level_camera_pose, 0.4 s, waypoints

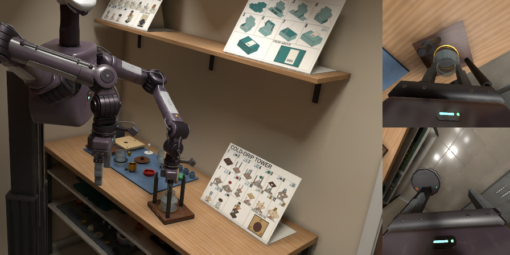R -206 581 1182, 0 100 0, -2 0 -100, 110. L -5 896 1686, 1 100 0, 4 0 -100, 47. Base. Camera 997, 3 33 94, 100 -10 0
R449645546500600500498500400110 L499724671501600500504500400047 B500500500

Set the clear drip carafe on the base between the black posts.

L499724672500600500505500400060
